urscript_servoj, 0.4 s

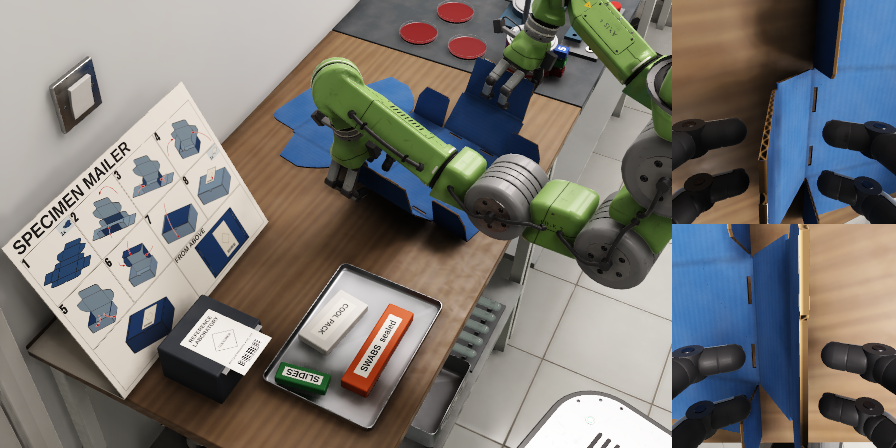R joints 7 -13 71 57 148 135 -140, 532 -172 84, 14 29 -95, 0 -96 -30, 44, tips 18 -30 131, 18 30 131, -18 30 131, -18 -30 130. L joints 6 12 59 37 145 140 -144, 584 170 85, -2 -31 -95, 0 -95 31, 44, tips 18 30 131, 18 -30 131, -18 -30 131, -18 30 131. Torso joints 720. Base. Camera -123 1032 1129, 46 -51 -72, -74 -68 0
servoj([0.1145, -0.2337, 1.2316, 0.9929, 2.5845, 2.3618, -2.4351]) # right
rq_move(166) # right
set_thumb([0.018, -0.030, 0.131]) # right
set_index([0.018, 0.030, 0.131]) # right
set_middle([-0.018, 0.030, 0.131]) # right
set_ring([-0.018, -0.030, 0.130]) # right
servoj([0.0998, 0.2017, 1.0291, 0.6414, 2.5347, 2.4406, -2.5134]) # left
rq_move(166) # left
set_thumb([0.018, 0.030, 0.131]) # left
set_index([0.018, -0.030, 0.131]) # left
set_middle([-0.018, -0.030, 0.131]) # left
set_ring([-0.018, 0.030, 0.131]) # left
set_torso([0.720])
set_base([0.000, 0.000, 0.0000])

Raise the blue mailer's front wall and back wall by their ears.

servoj([0.1132, -0.6998, 1.1738, 1.5895, 2.7556, 2.0254, -2.2204]) # right
rq_move(181) # right
set_thumb([0.018, -0.025, 0.131]) # right
set_index([0.018, 0.026, 0.131]) # right
set_middle([-0.018, 0.026, 0.131]) # right
set_ring([-0.018, -0.026, 0.130]) # right
servoj([0.0835, 0.4465, 0.8294, 0.5326, 2.5829, 2.3425, -2.4502]) # left
set_thumb([0.018, 0.031, 0.131]) # left
set_base([0.000, 0.000, 0.0003])
